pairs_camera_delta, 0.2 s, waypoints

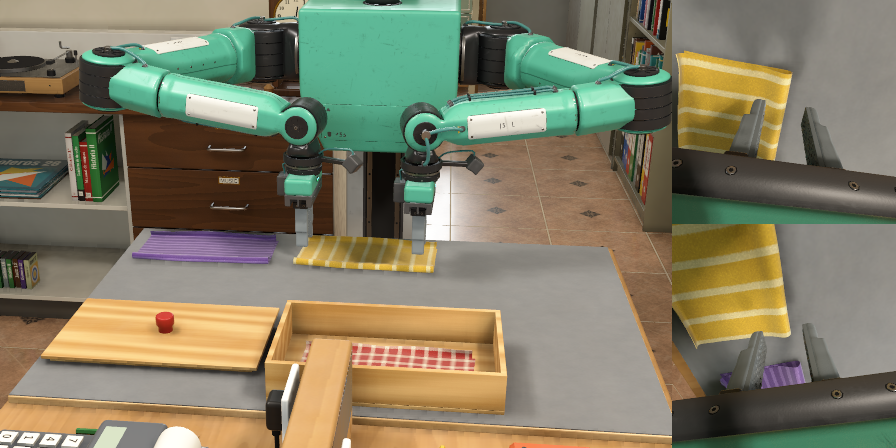R -57 19 1678, 0 93 37, -15 37 -92, 35. L 144 31 1648, 0 93 37, -15 37 -92, 35. Base. Camera 711, 0 -93 -37

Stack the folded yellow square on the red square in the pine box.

R: position x=+0 y=+28 z=+13 | L: position x=+2 y=+29 z=+12 | base forward=+0 left=+0 turn_left=+0.0
